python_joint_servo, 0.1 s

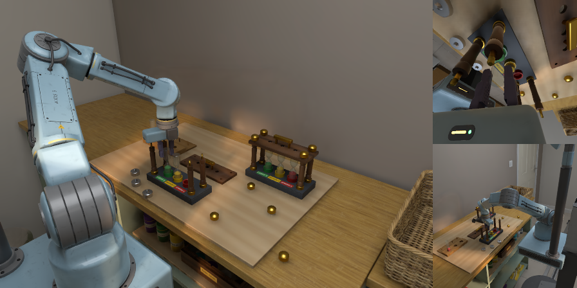R joints -75 56 -73 116 43 73 60, 458 204 123, 0 0 -100, 94 -35 0, 23. Torso joints 571. Base. Camera -135 -514 614, 67 59 -45, 65 -76 -1
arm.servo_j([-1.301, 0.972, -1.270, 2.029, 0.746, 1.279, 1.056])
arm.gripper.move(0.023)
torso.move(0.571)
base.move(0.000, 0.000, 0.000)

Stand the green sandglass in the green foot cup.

arm.servo_j([-1.298, 0.978, -1.262, 2.032, 0.757, 1.274, 1.052])
arm.gripper.move(0.017)
